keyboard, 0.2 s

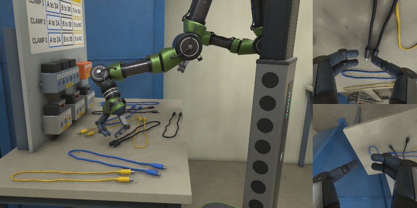R 145 213 1617, -38 92 9, -22 0 -97, 26, tips 0 -22 129, 12 21 131, -12 21 131. L -163 377 974, -9 98 -18, 90 0 -45, 26, tips 0 22 129, 12 -21 130, -12 -21 130. Base. Camera 405, 0 25 97, 100 -1 0

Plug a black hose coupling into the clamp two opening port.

L> a5 f8 w1
